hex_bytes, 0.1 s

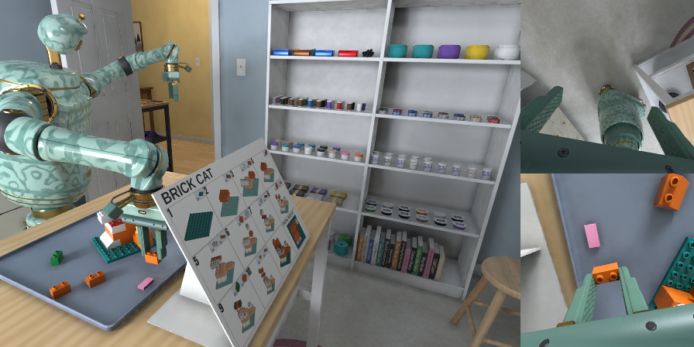R -226 407 609, 0 100 -1, -95 1 31, 30. L -416 187 1585, -1 100 0, 42 1 -91, 110. Base. Camera 462, 1 34 94, 100 -2 0

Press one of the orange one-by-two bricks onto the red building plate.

79E8B27907FD802716FED800800800800800800000800800800
